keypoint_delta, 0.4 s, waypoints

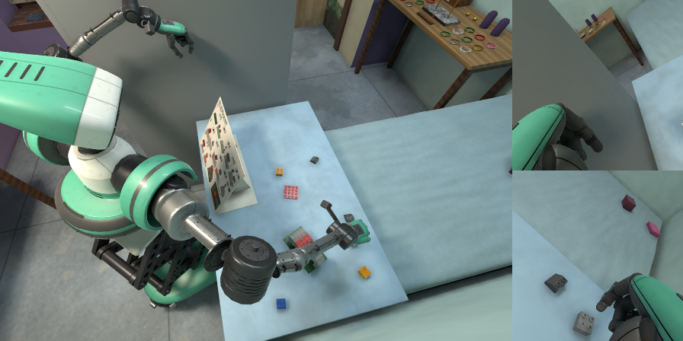R 308 864 264, -2 100 5, 93 0 38, 39, tips 15 9 124, 15 84 125, 6 43 74, -10 41 65, -22 40 58. L -294 545 895, 9 99 7, -87 11 -48, 14, tips 15 -27 124, 15 -67 125, 7 -43 74, -10 -40 66, -21 -39 60. Base. Camera 1697, -2 85 53, 100 3 0

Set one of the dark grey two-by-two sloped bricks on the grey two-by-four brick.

R556571647515491440513492413t500500500i500500500m500500500r500500501l501499501 L500500500504500502496501498t500500500i500500500m500500500r500500499l500500500 B500500500
